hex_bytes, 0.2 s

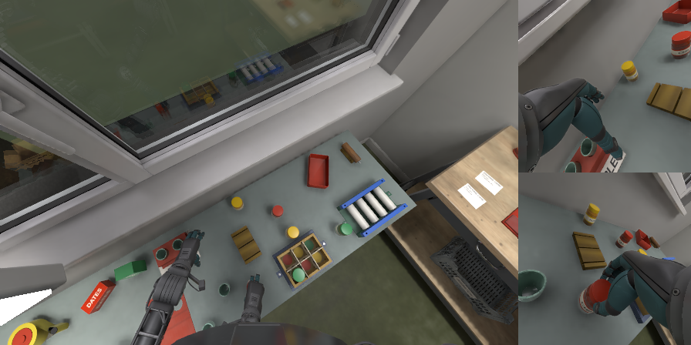R -27 908 -169, 0 100 -1, 24 1 97, 44, tips 15 15 124, 23 73 125, 6 74 125, -10 40 62. L -241 821 -15, 0 100 0, 0 0 -100, 96, tips 15 12 123, 21 -106 124, 4 -106 125, -13 -107 122. Base. Head 0 69. Camera 1774, 0 93 36, 100 0 0

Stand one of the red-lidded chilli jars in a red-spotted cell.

7FF7FC7F1800800800B298018107F28007E17FB8047E47F08008007EF800800800800800800000800800800800800800800800800800800800800800800800800
